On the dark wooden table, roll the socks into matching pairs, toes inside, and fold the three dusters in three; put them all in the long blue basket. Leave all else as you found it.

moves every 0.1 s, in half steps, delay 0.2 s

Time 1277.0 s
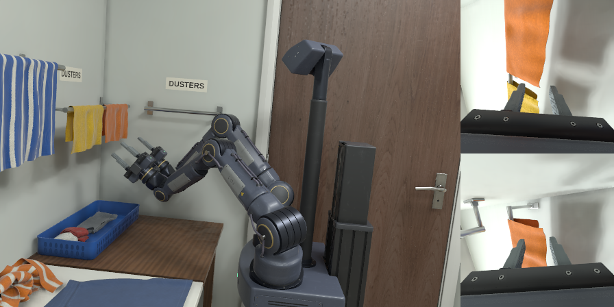C508 R410560693420441514441581505044e503533667 L404560644420441507441581505044e500551597

R497494497 L498494496
R490490498 L492490497
R480486498 L484482498
R473482498 L480478498
R469478498 L475472498
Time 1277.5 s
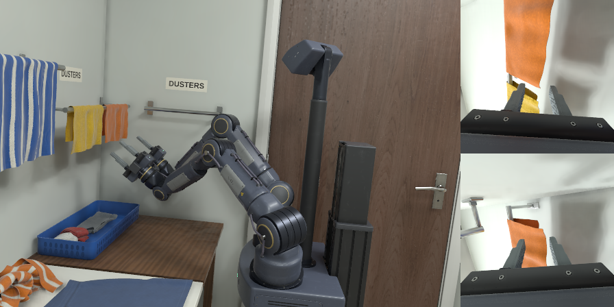C508 R408559693421441514441581505044e503533667 L403559644420441507441581505044e499551596

R469478498 L475472498
R469480498 L476474499500502500500
R470480500 L478476499
R476482499 L482480499
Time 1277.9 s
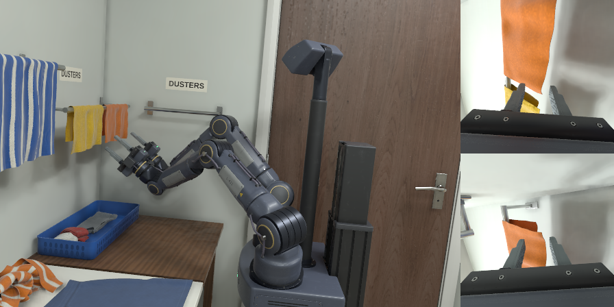C508 R400554693420441514441581505044e501534667 L397553645420441507441581505044e497552595

R486488497 L490486498
R495492498 L497490499
hold
R502496499502500499500
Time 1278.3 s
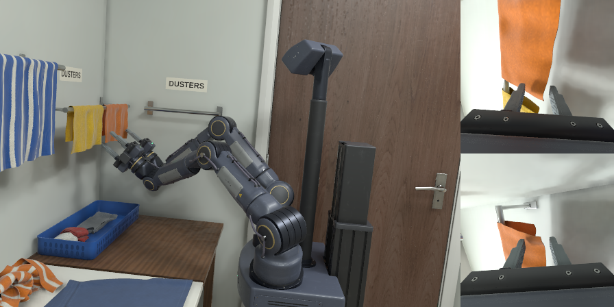C508 R396552693420441514441581505044e500535666 L394550645420441507441581505044e496552594

hold
R503498497
R503498497500500500460 L503498497500500500460
R503498497500500500460 L503498497500500500460
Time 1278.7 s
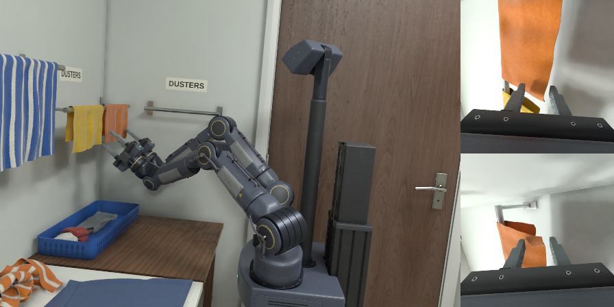C508 R396552693420441514442581506044e500535666 L394550645420441507441581505044e496552594

R501498497500500500460 L501498497500500500460
hold
R501498497500500500460 L501498497500500500460
R504496498 L503498497
hold
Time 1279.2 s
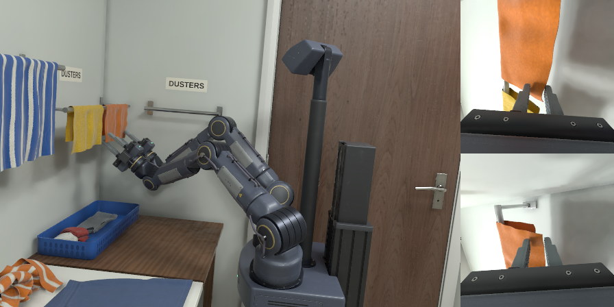C508 R396552693420442514442581505011e500535666 L393550645419441507441581505011e496552594

hold
hold
hold
hold
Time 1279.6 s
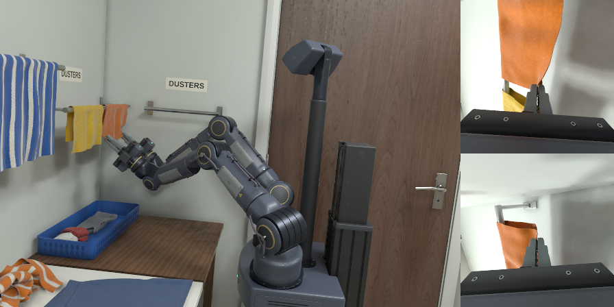C508 R396552693420442514442581505002e500535666 L394550645419441507441581505002e496552594

hold
hold
hold
hold
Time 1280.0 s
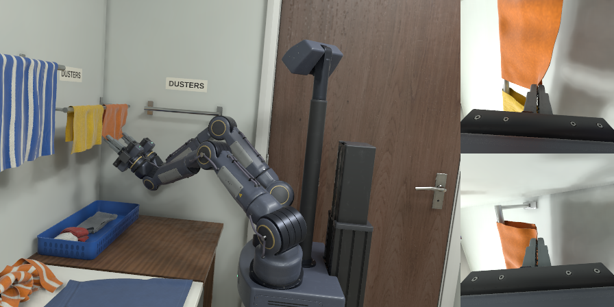C508 R396552693420442514442581505002e500535666 L394550645419441507441581505002e496552594

hold
hold
R507498497499500498500 L507498497502500499500
R514498496500500496500 L514498496501500497500
R524496496501500491500 L524498496501498493500
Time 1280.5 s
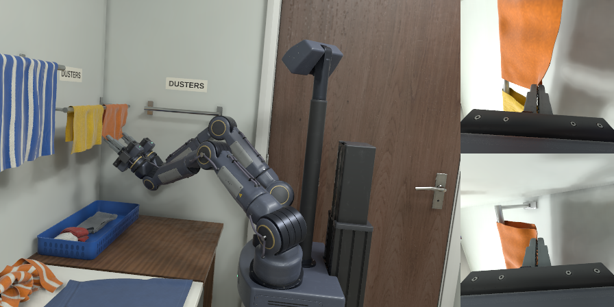C508 R396552693420442514442581505002e500535666 L394550645419441507441581505002e496552594

R533496497498500486500e534468494 L530500494502498488500
R540496498498500481500 L538502492502498484500
R542496497500500478500 L540500492500500480500
R545496498498500475500 L540502492498500479500
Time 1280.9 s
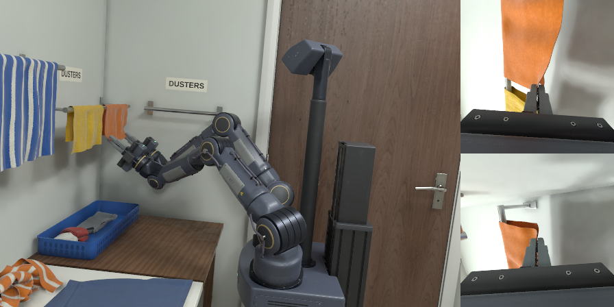C508 R402552693416448515448585505002e508528666 L398551644416446506446584505002e500546593

R543496495498500475500 L539502494498500479500
R541498495498500475500 L536502493500500478500
R537500495497498477500 L534502492500500478500
R537502495498498479500 L533502490499500477500
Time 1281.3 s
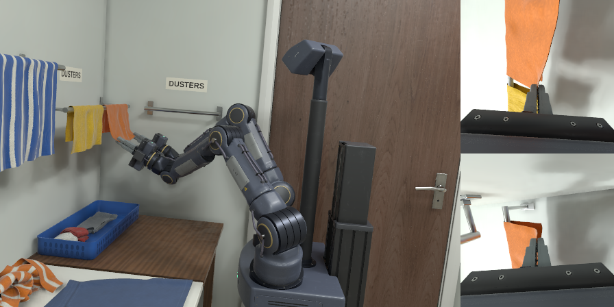C508 R409552693409461515462592504002e519522666 L405552643410457507457590504002e505538590

R532504493498498481500 L531502491498500475500
R531504491498500481500 L529502492498500475500
R532502493499500483500 L529504492498498475500
R532502493500498485500 L529504492498496475500
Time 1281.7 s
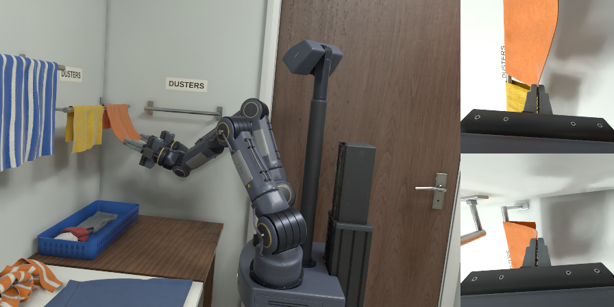C508 R416552692404476515476597502002e531517667 L412552642404472507473596503002e511530584

R530502494500498485500 L531504491500496474500
R529502492498498486500 L530504489498496475500
R531502491498498486500 L530504489498496475500
R532504493498498486500 L531504491498496475500
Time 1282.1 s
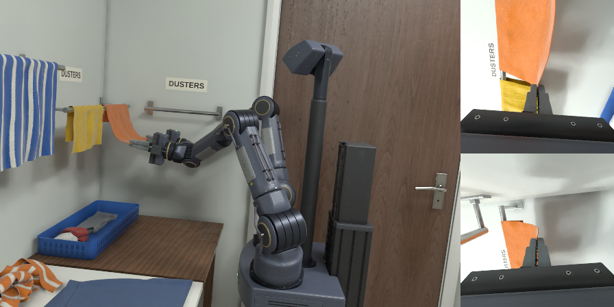C508 R422554691402487514487599501002e541514668 L417554641401490506490599501002e515525579

R532504493500498485500 L531504491498496475500
R531504491500498485500 L530502489500494474500
R531504491498498486500 L530502489499494472500
R530502494498498486500 L531504491497494473500
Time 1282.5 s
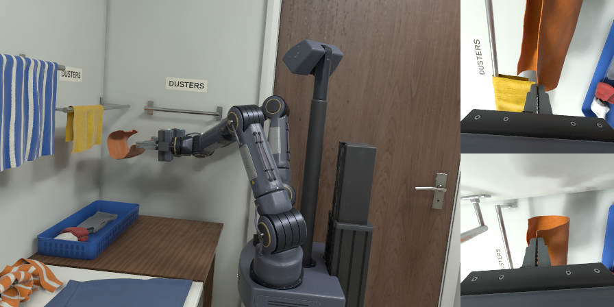C508 R428555690401497513497600500002e551514670 L424555639400508503508600499002e518521574

R532502493500498485500 L532504488497494473500
R533504490500500485500 L533504490496494471500
R530504489498498486500 L532504488496494471500
R526506485497496484500 L528506484498496470500
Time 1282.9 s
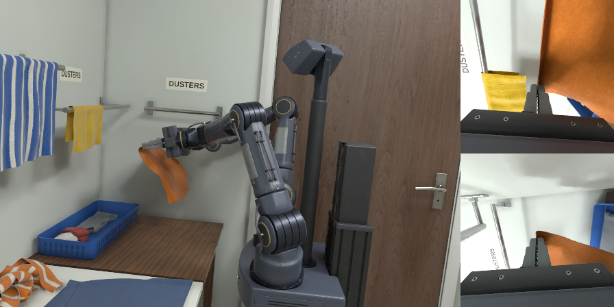C508 R434556689401508512508600499002e561514671 L430556638404527499527596499002e519519570

R521506478497496484500 L524506475498496470500
R514510466497494484500 L514510461498498470500
R509512459497492484500 L505512456499500472500
R504508468 L501508467500502480500
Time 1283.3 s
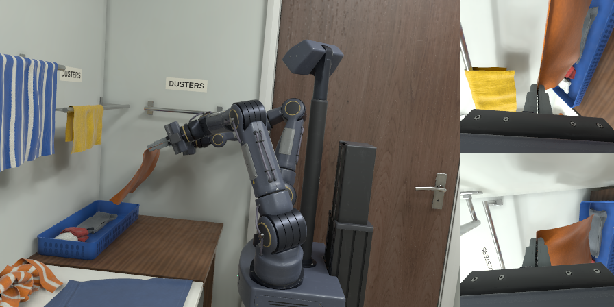C508 R440557685402520509520598497002e569515672 L436557634413548495548587498002e518518565

L502502484
hold
R502498499500500500500
hold
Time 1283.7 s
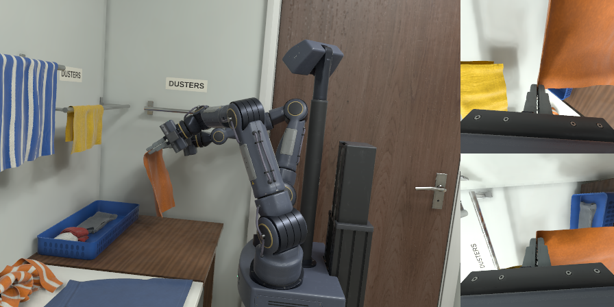C508 R440559680404526506526597497002e570515672 L436559629419558496558581497002e517517561

hold
hold
hold
R502504480499496492500 L501506478502502490500
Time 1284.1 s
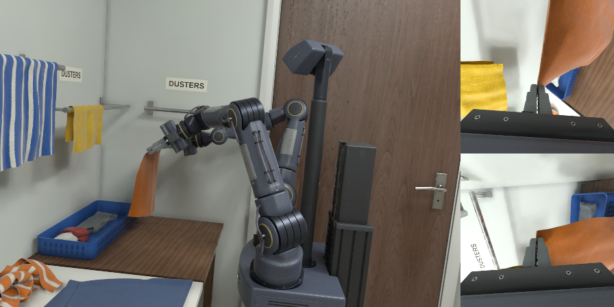C508 R440559680404526506526597497002e570516672 L436559629418558495558581497002e517517561

R502510460496492486500 L501512456504504479500
R501512452497492482500 L500512448504506474500
R498514460496494480500 L499512457503506477500
R496514471497496477500 L500514470501506482500
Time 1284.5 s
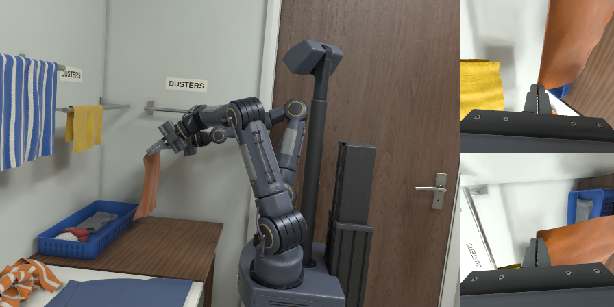C508 R440561676405532502532595497002e569516673 L436561624424565498565576497002e516516555

R494514476496498476500 L496512476500504485500
R495512483498500475500 L495512478499502487500
R495512483498500475500 L493512479499500487500
R495512483497500473500 L496512480499500487500
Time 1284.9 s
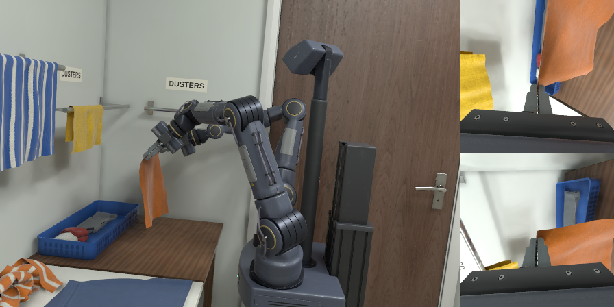C508 R439564670411546499546589495002e566515672 L435563618433574501574567495002e514516550

R495512483499500472500 L496512480497500488500
R495512483499500472500 L496512480497500488500
R496512484499500472500 L494512481497498488500
R497510484499500472500 L494510481497498488500
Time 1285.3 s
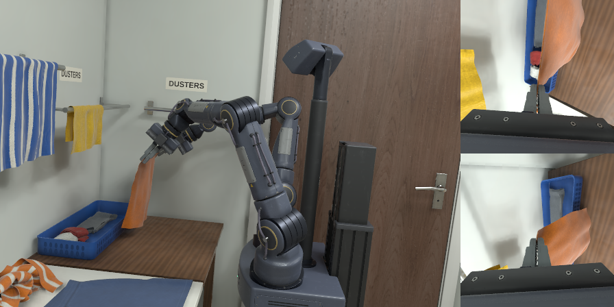C508 R437567667422562497562578494002e559514671 L433566615439579500579561494002e512517549

R497510484499502472500 L496510480497498488500
R497510482499502472500 L495512478497498488500
R494512481499502472500 L492514477497498488500
R490516476501502471500 L489516474498498486500
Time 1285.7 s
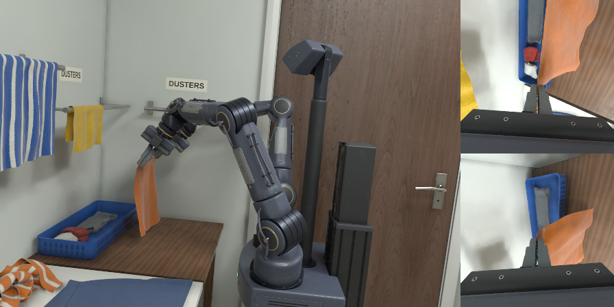C508 R436569663435576497576564493002e551513669 L432569612446584498584554493002e509518549

R486518471503502472500 L487518469502500484500
R484520468506502473500 L482520464505500481500
R484520468507502475500 L482520464505502481500
R489514474506502478500 L488514472506502482500
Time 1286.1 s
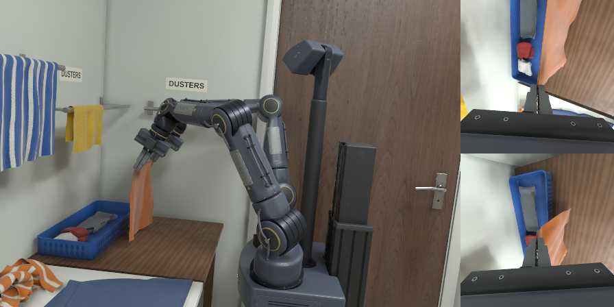C508 R434572659450586497586550492002e542514666 L430572607454589498589546494002e507520548

R494508485504504483500 L495508483505504487500
R499502494503504488500 L499502492502504490500
R502500499502502490500 L500500496501504491500
R501500502501500493500
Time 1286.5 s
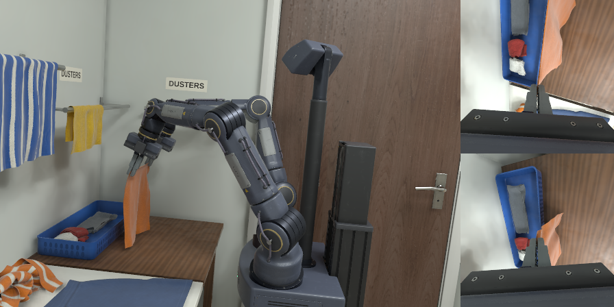C508 R431575654464593501593536492002e531515661 L427575602465594502593535494002e502522545

hold
hold
hold
hold
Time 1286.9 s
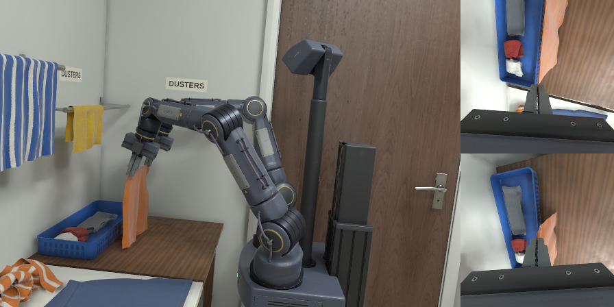C508 R431576654469595502595531492002e528516660 L426576602469595503595531492002e501523545

hold
hold
hold
hold
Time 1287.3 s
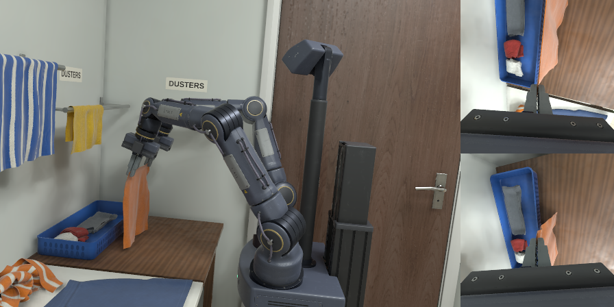C508 R431576654469595502595531492002e528516660 L427576602469595503595531492002e501523545

hold
hold
hold
hold
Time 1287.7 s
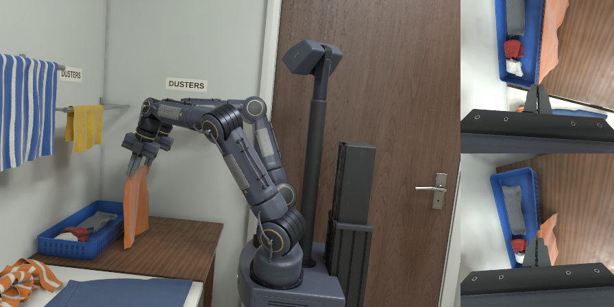C508 R431576654469595502595531492002e528516660 L427576602469595503595531492002e501523545

hold
hold
R509500501502502499500 L508500499499500498500
R517504499501502497500 L516504497
R530508498500500496500 L531508496498500496500
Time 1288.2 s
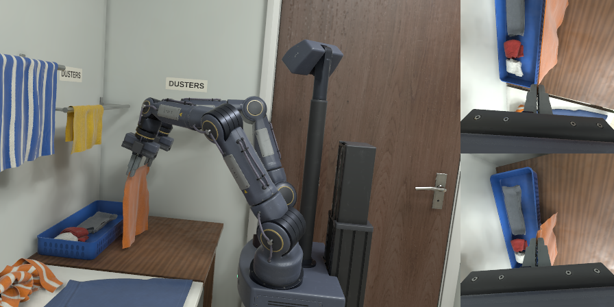C508 R431576654469595502595531492002e528516660 L427576602469595503595531492002e501523545

R541514495500500496500 L543514493498500494500
R550516494501500493500 L550516494499500494500
R553518492501500493500 L551518493499500494500
R554520494501500493500 L554520494499500492500
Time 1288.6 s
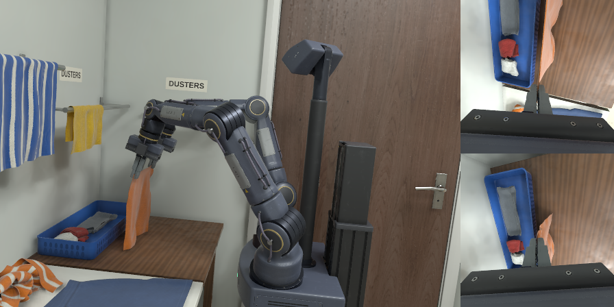C508 R436578653471596502595529491002e531515660 L431578601472596502595528492002e503522543

R551520493499500494500 L554520494499500492500
R551522493499500492500 L552522495499500492500
R552524495500500489500 L552524495499500492500
R552526495500500489500 L552526495500500489500
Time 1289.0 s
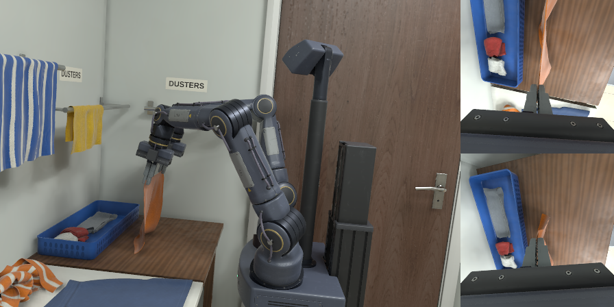C508 R447582651476597503597524492002e539513663 L443582600477597502597523491002e508519539

R550526496499500492500 L550526496500500489500
R548528495499500492500 L548528495499500492500
R546530496501500491500 L546530496499500492500
R546532496501500491500 L546532496499500492500
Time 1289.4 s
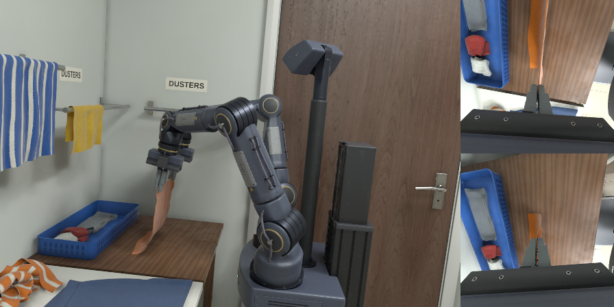C508 R456587651482598502598518491002e542513664 L452587599483598501598517491002e510518537

R544532496499500492500 L543532495501500491500
R541530495499500494500 L541530495499500494500
R540528496499500494500 L540528496499500494500
R531522496500500496500 L532522497500500496500
